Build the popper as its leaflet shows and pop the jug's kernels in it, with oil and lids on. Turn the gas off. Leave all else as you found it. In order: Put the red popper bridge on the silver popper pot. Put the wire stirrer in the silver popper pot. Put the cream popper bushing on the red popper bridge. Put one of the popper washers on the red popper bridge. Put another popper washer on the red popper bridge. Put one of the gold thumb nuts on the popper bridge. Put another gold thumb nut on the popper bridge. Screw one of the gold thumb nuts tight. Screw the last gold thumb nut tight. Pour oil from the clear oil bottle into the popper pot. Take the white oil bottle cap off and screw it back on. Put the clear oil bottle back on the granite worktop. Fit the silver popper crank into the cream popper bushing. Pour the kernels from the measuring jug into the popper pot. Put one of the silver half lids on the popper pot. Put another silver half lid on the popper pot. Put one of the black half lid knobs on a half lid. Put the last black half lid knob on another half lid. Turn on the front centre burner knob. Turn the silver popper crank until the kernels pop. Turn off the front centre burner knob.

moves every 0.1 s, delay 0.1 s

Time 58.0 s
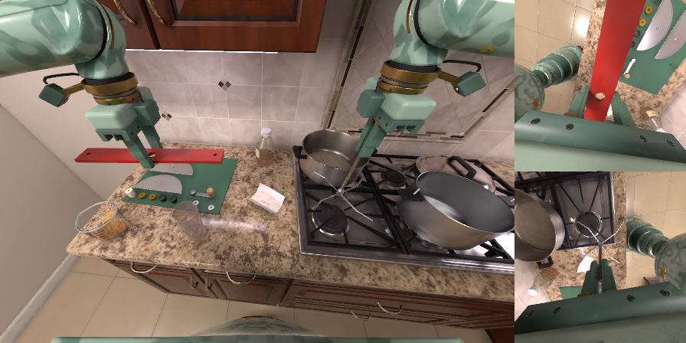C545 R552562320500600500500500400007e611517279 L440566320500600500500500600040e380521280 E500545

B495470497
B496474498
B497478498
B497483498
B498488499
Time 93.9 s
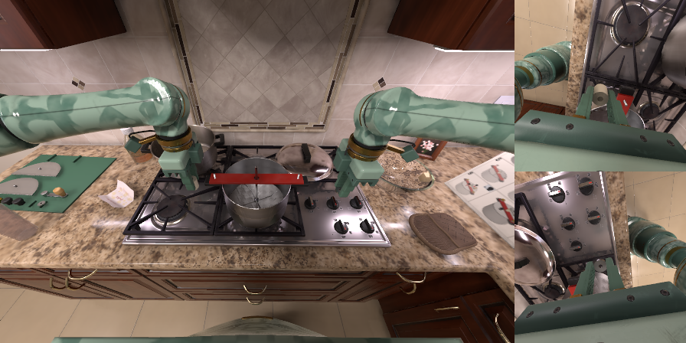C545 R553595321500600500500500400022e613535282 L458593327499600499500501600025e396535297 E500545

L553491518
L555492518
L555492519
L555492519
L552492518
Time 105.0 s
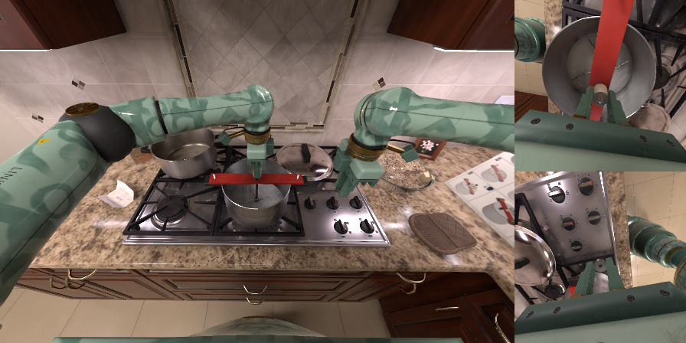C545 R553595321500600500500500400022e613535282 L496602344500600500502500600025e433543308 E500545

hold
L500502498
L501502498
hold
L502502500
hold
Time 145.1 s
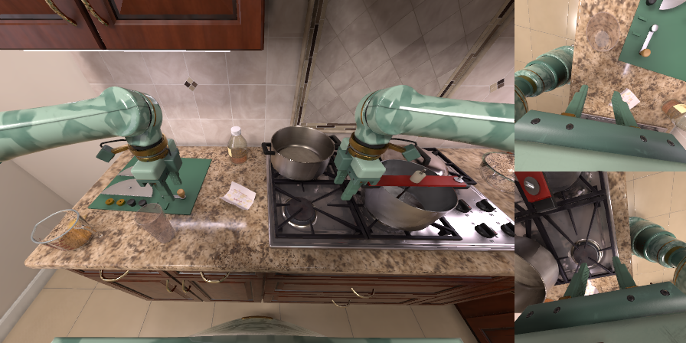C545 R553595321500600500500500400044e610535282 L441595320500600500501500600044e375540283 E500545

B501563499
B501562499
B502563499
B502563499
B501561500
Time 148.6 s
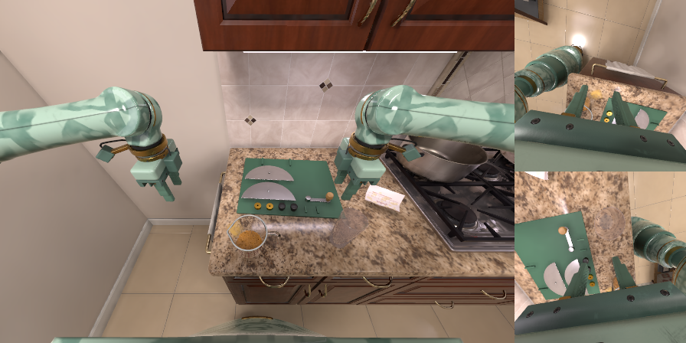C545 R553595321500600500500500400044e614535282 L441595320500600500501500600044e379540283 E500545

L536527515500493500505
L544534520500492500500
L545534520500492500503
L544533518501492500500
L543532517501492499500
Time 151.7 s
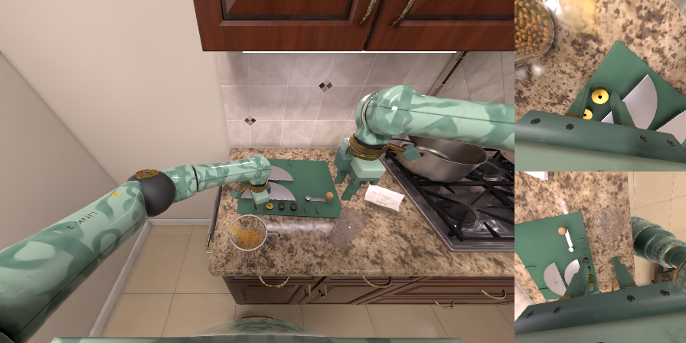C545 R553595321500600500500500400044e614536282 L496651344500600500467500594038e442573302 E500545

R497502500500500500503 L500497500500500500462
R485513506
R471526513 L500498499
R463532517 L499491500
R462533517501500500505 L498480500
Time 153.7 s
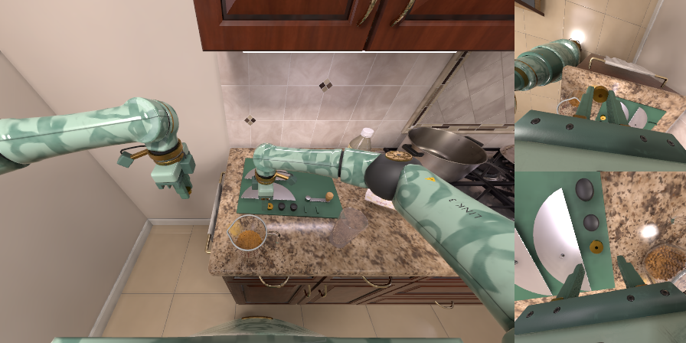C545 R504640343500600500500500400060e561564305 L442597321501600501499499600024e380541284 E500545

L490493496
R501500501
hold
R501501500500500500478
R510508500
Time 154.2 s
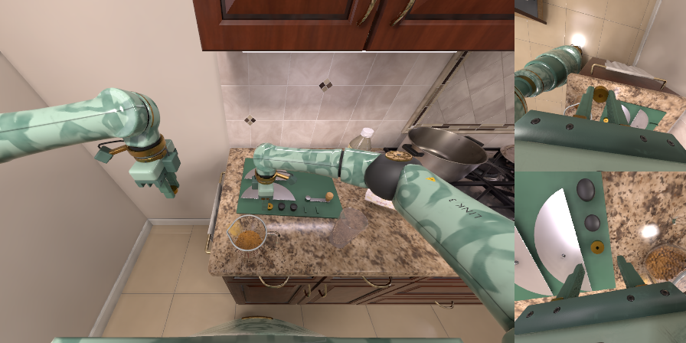C545 R504640344500600500500500400051e561564305 L440596320500600500500500600024e378540282 E500545

R519516502500501501500
R515522501
R506524501500500500500
R500517499
R499508499
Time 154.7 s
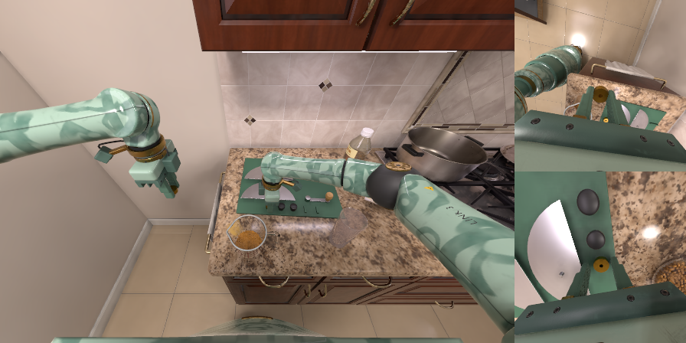C545 R509650344500600500499500400038e563570303 L440596320500600501500499600024e378540282 E500545

hold
hold
hold
R500499500500500500462
hold
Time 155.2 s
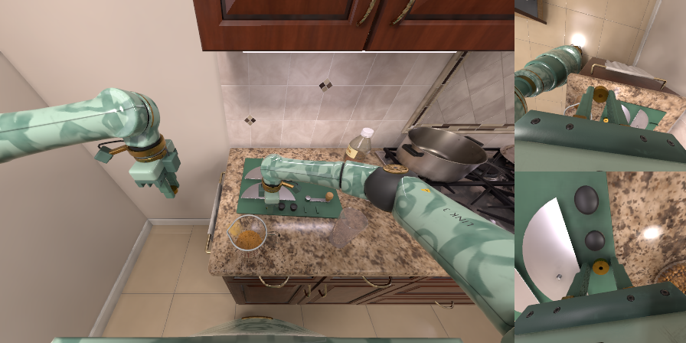C545 R510651344500600500499500400026e563571303 L440596320500600501500499600024e378540282 E500545

hold
hold
R500498500
R500490499
R500479499
R501468499
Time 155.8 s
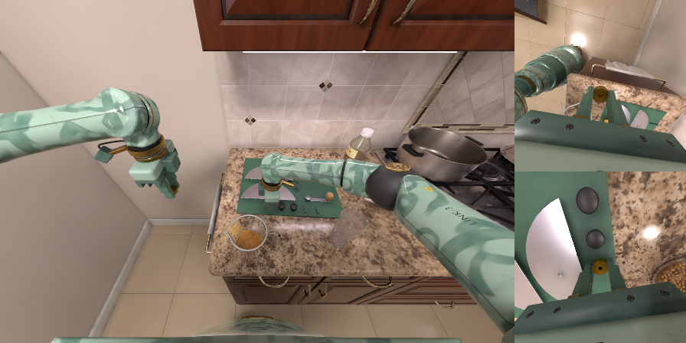C545 R510647344500600500499500400026e565568303 L440596320500600501500499600024e378541282 E500545

R503460498e511474506
R512457493
R523456487
R535458480
R542460476
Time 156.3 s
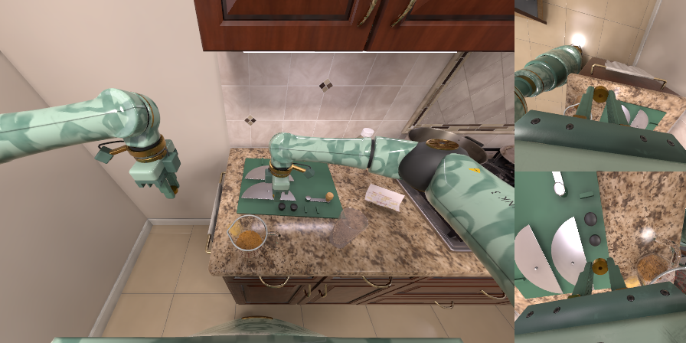C545 R518625339499600501499501400026e580554303 L440596320500600500500500600024e378541282 E500545

R544463475
R544463475
R544463475
R544463475
R544463475
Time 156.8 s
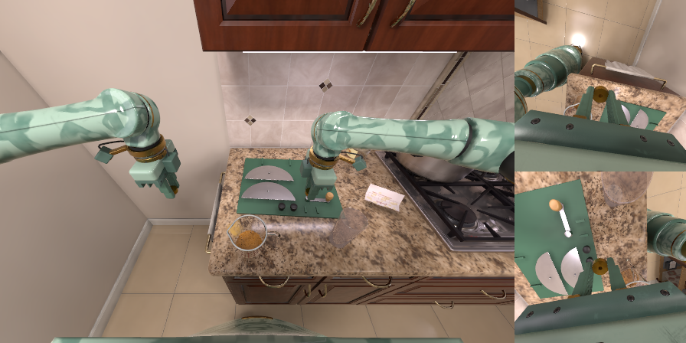C545 R541605326499600501499501400026e604541291 L440596320500600500500500600024e378541282 E500545

R541465476499500499500
R526477484
hold
L499500500
hold
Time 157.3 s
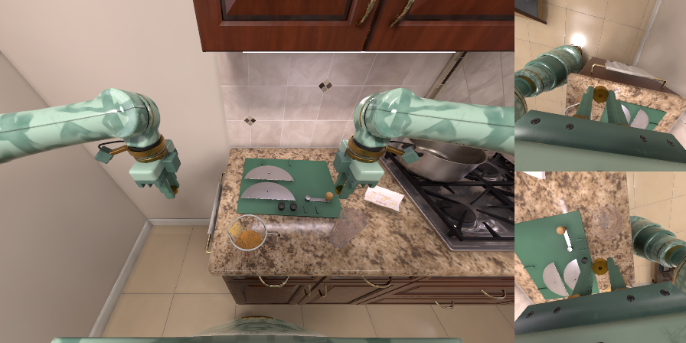C545 R552595320500600500499500400026e614536282 L440596320500600501500499600024e378541282 E500545

hold
hold
hold
B500498500
B500494500
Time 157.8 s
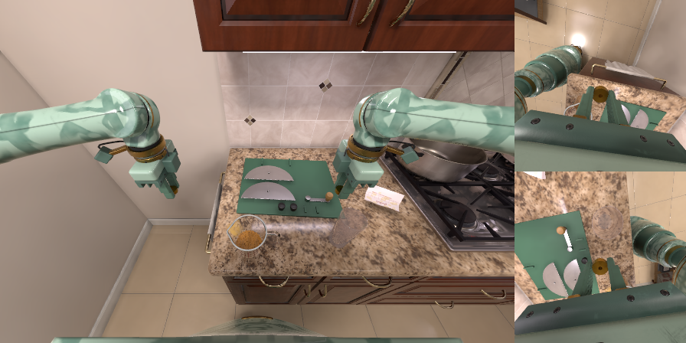C545 R552595320500600500499500400026e614536282 L440596320500600501500499600024e378541282 E500545

B500491500
B500489500
B500486500
B500482500
B499479500
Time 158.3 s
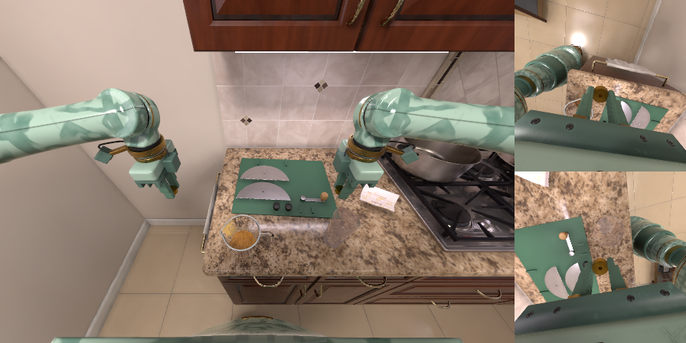C545 R552595320500600500499500400026e614536282 L440596320500600501500499600024e378541282 E500545

B499477500
B500474500
B500471500
B499469500
B499466500
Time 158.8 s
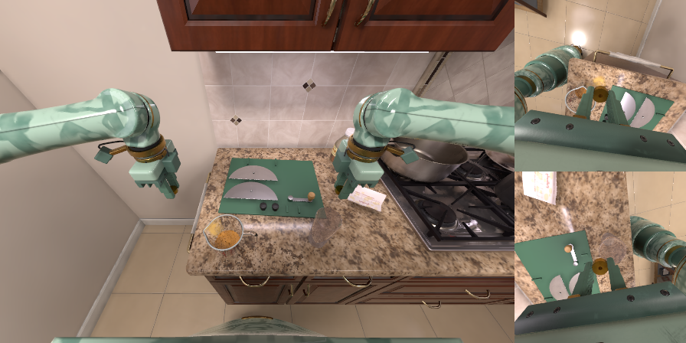C545 R552595320500600500499500400026e614536282 L440596320500600500500500600024e378541282 E500545

B499463500
B499461500
B500459500
B500457500
B499455500
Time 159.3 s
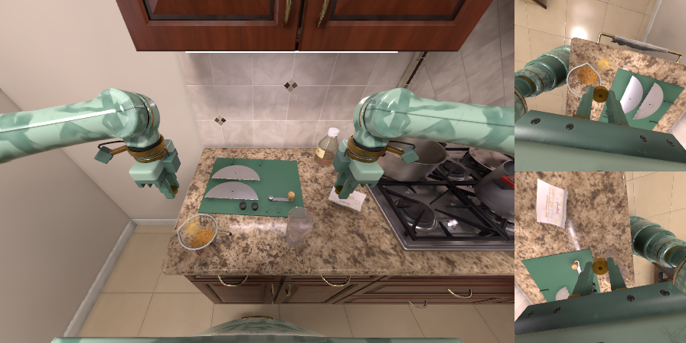C545 R552595320500600500499500400026e614536282 L440596320500600501500499600024e378541282 E500545

B499453500
B499450500
B499448500
B499447500
B499446500
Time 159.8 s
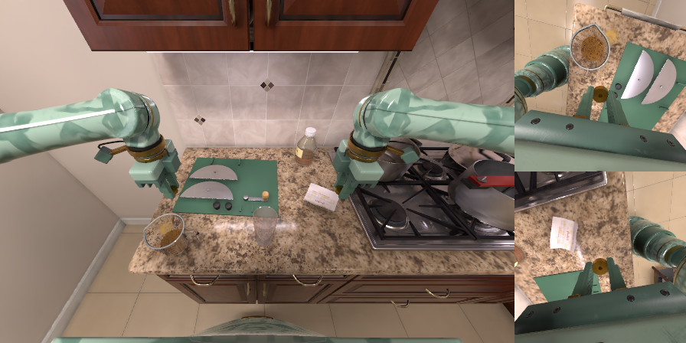C545 R552595320500600500499500400026e614536282 L440596320500600501500499600024e378541282 E500545

B499445500
B499443500
B499442500
B499440500
B499440500
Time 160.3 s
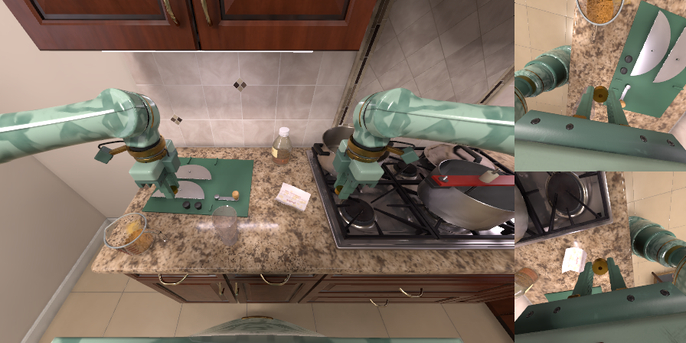C545 R552595320500600500499500400026e614536282 L440596320500600501500499600024e378541282 E500545

B499439500
B499439499
B499438500
B499437500
B499438500
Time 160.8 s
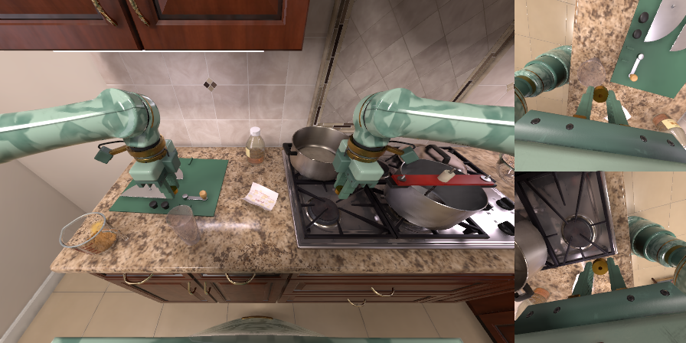C545 R552595320500600500499500400026e614536282 L440596320500600501500499600024e378541282 E500545

B499438500
B499437500
B499439500
B499439500
B499439500
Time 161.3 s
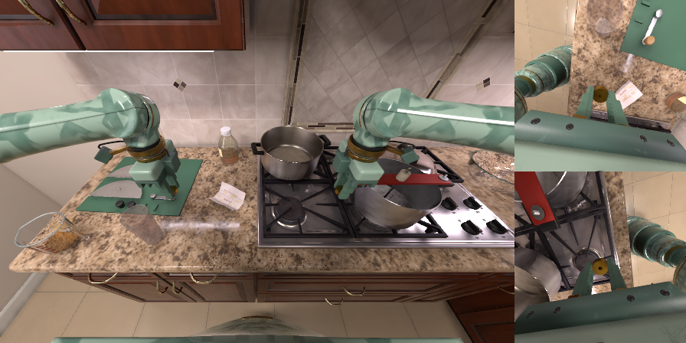C545 R552595320500600500499500400026e614536282 L440596320500600501500499600024e378541282 E500545

B498440500
B498441500
B499442500
B499444499
B499444500
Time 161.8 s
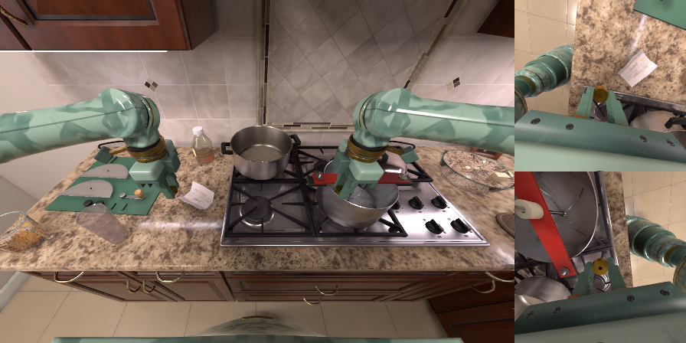C545 R552595320500600500499500400026e614536282 L440596320500600501500499600024e378541282 E500545

B499446500
B499448500
B499449500
B500451500
B500453500
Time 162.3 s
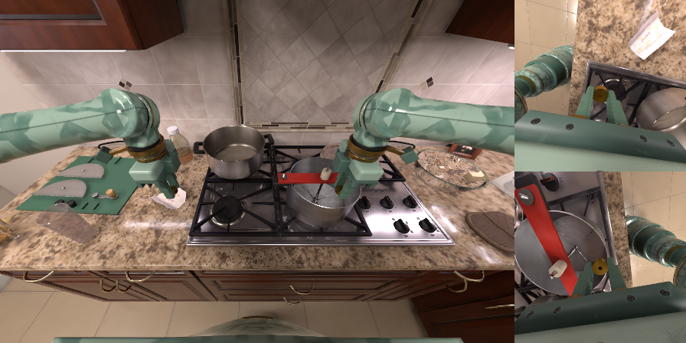C545 R552595320500600500499500400026e614536283 L440596320500600501500499600024e378541283 E500545

B499455500
B499457500
B499459500
B499461500
B499464500
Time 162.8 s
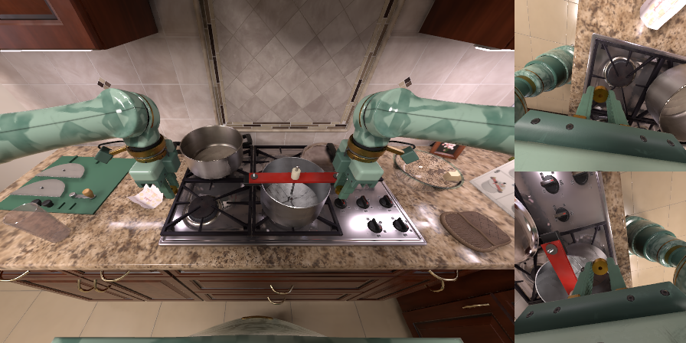C545 R552595320500600500499500400026e614536282 L440596320500600501500499600024e378541283 E500545

B500467500
B500469500
B499472500
B499475500
B500477500
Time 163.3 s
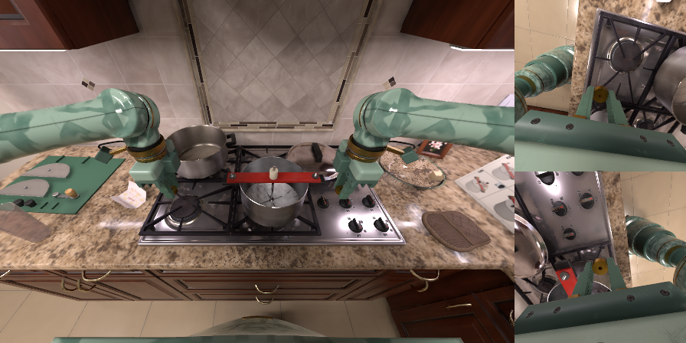C545 R552595320500600500499500400026e613536282 L440596320500600501500499600024e378541282 E500545

B500480500
B500484500
B500486500
R499499499 B500489500
B499492500
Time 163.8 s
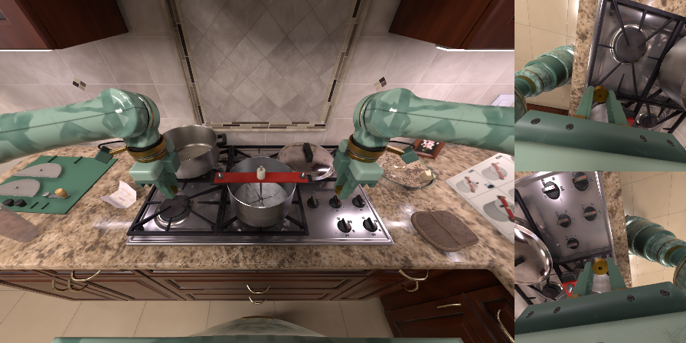C545 R552595320500600500499500400026e613536282 L440596320500600501500499600024e378541282 E500545

B499495499
hold
hold
hold
R496499505500480500500 L504499506500480500500
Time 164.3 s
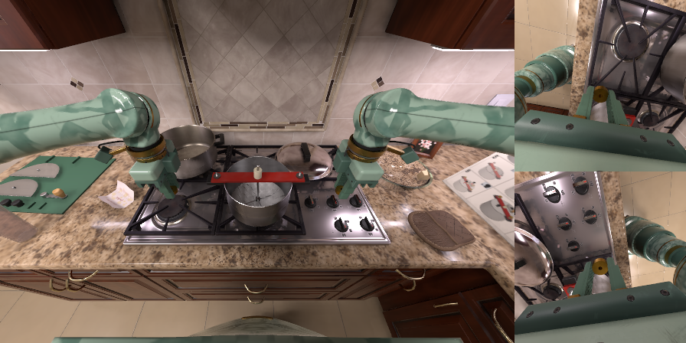C545 R552595320500600500499500400026e614536282 L440596320500600501500499600024e378541282 E500545

R494499511500460500500 L508499512500461500500
R492500514500452500500 L510499516500453500500
R491500514501452500500 L510500516500453500500
R492500513501452500500 L509500515500453500500
R492500512501451500500 L509499514500452500500
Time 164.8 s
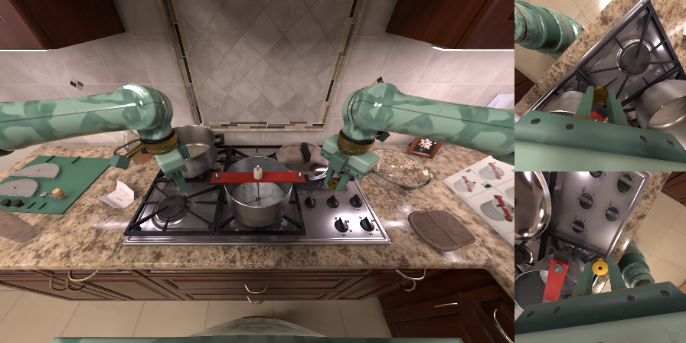C545 R548595327500600499573500431026e609542288 L444596328499600500428500569024e385535288 E500545

R492500513501451500500 L510499515500452499500
R492500514501452500500 L510500515500453499500
R491500513500452500500 L509500515501453500500
R491500513501452500500 L509500515501453500500
R492500513501451500500 L510499515500452500500
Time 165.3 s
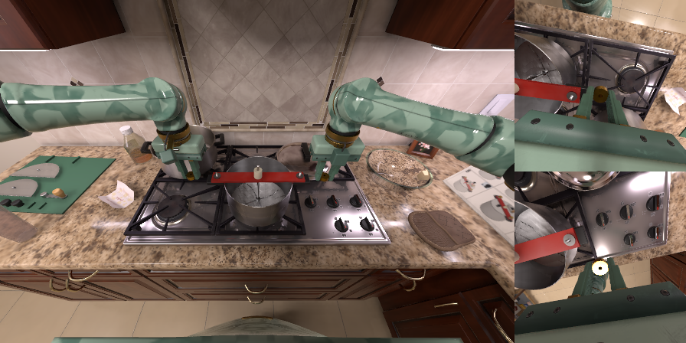C545 R544596334500600500599500515026e602549293 L449596336500600500401500488024e392529293 E500545

R492500513501451500500 L510500515500452500500
R492500513500452500500 L509500515500453500500
R492501513500452500500 L509500515501453500500
R491501513501451500500 L510501515501452500500
R492501512501454500500 L509501514501456500500
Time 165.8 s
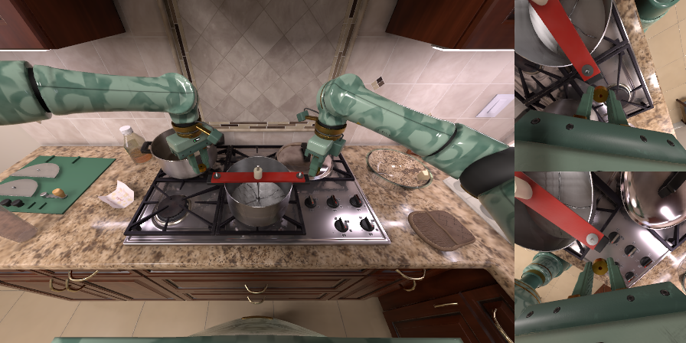C545 R540596341500600500550500587026e594556297 L455597345500600500446500416024e403524298 E500545

R495503507500471500500 L506502508500472500500
R498505502500490500500 L502504502
L500504499
hold
L500500499501500500500
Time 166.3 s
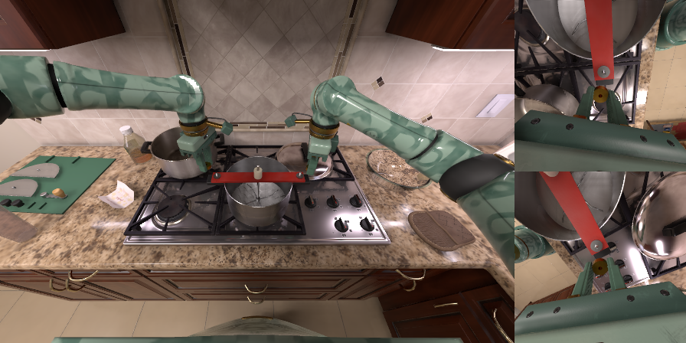C545 R538598344500600500526500596026e591559298 L456599347500600500469500405024e406523299 E500545

hold
L500499500500500500500
hold
L500499499
R499500500 L501500498
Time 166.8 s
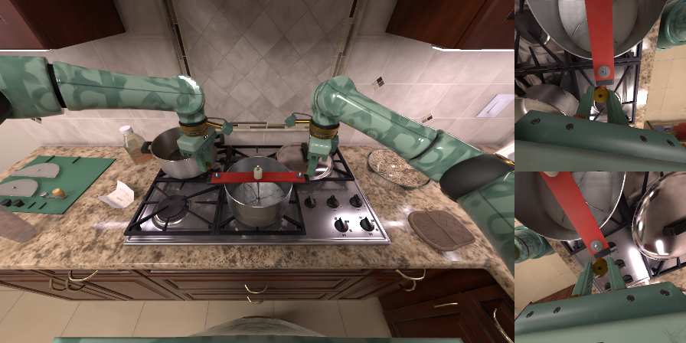C545 R538598343500600500526500596026e591559298 L456598347500600500469500405024e406523299 E500545

R493500501 L507500497
R486501502 L514501495
R484504502 L516503494
R487507502 L514506495
R493508501 L509506497
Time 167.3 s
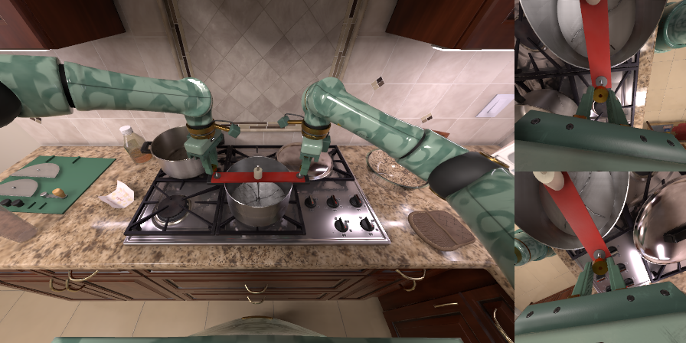C545 R532600345501600500526500596026e586560300 L462600345500600500469500405024e409523300 E500545

R497506500 L503505499
R500505499 L500505499
R500504499 L500505499
L500503500
L500500500
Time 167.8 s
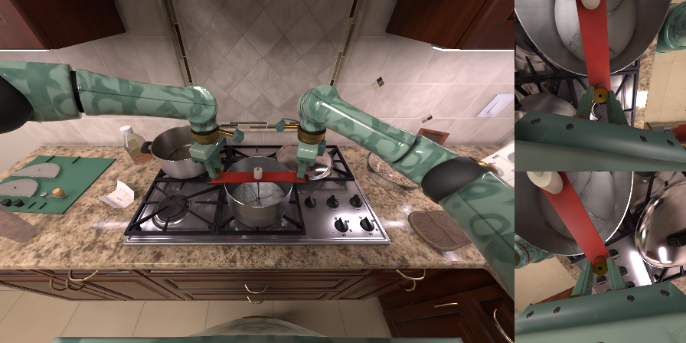C545 R532603345500600500526500596026e586562300 L463603345500600500469500405024e410525301 E500545

hold
hold
R500502500 L500501500
R500503500 L500503500
R500504499 L500504500
R500503499 L500503500
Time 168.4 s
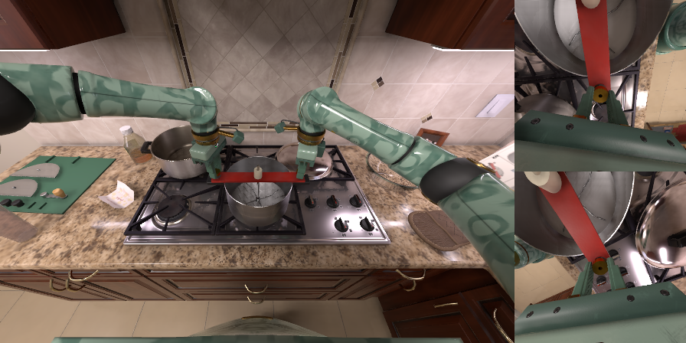C545 R532604345501600500526500596026e585563300 L463604345500600500469500405024e410525301 E500545

hold
L500503499
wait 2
R500502500500521501500 L500502499500521500500
R500501500500542501500 L500501499500543499500
R500501500500551501500 L500501499500552499500
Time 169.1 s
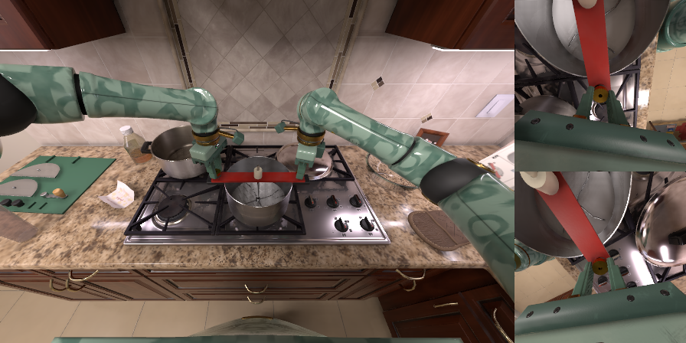C545 R532604345500600500545500589026e586561300 L463604345500600500450500413024e409528302 E500545

R500501499500552501500 L500501500500552500500
R500501499500552501500 L500501499500552500500
R500501499499552501500 L500501499500552500500
R500501499499552501500 L499501499500553500500
R500501499499552501500 L499501499500553500500
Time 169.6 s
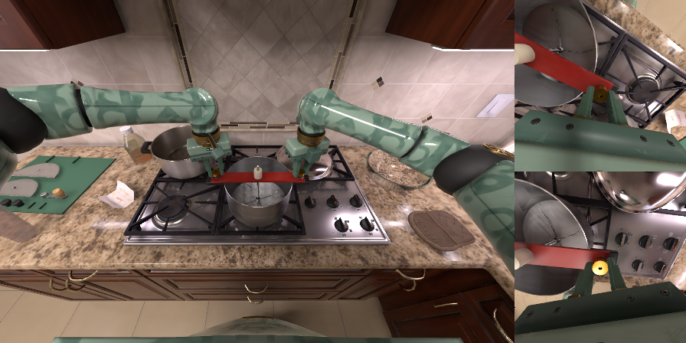C545 R532604345500600501599500515026e588554300 L463604345500600500400500491024e406536302 E500545

R500501499499552501500 L499501500500552500500
R501501499500552501500 L499501500500552500500
R501501499500552501500 L499501500500552500500
R500501499500553501500 L498501500500553500500
R500501499500552501500 L498501500500552500500
